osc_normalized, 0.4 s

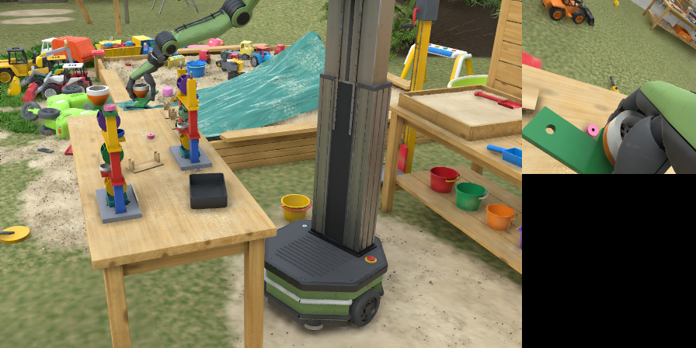R 530 -469 184, -3 2 -100, 66 -75 -3, 51, tips 15 12 124, 21 77 125, 4 77 125, -12 77 122. Base. Camera 1552 1248 776, -62 -66 -42, -73 68 1

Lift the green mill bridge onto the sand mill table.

[-0.187, -0.199, -0.224, 0.014, -0.027, -0.119, 0.25, 0.000, 0.000, 0.000, 0.000, 0.000, 0.000, 0.000, 0.000, 0.000, 0.000, 0.000, 0.000, 0.000, 0.000, 0.000]
